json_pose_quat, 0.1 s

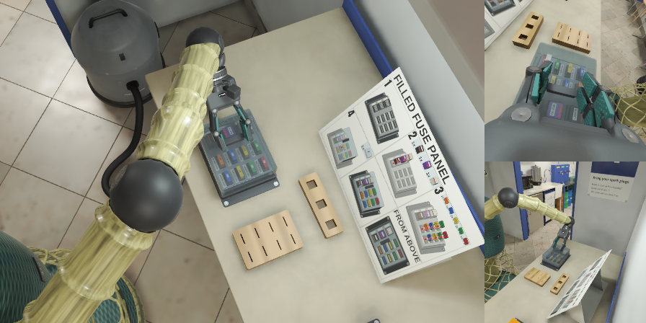R 734 77 110, -7 -77 -64, -100 9 0, 55. Camera 495 -358 1297, 18 29 -94, 88 -47 2
{"arm": {"position": [0.734, 0.077, 0.110], "rotation": [0.312, 0.612, -0.668, 0.287], "gripper": 0.055}}

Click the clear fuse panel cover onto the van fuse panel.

{"arm": {"position": [0.734, 0.077, 0.098], "gripper": 0.045}}
